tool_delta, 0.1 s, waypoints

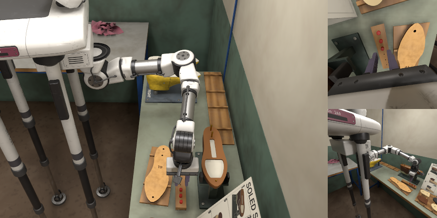R 67 963 663, 1 100 1, -100 1 2, 26. Base. Camera 1041, 0 67 74, 100 0 0

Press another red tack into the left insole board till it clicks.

R499499500500499500500 B500500500
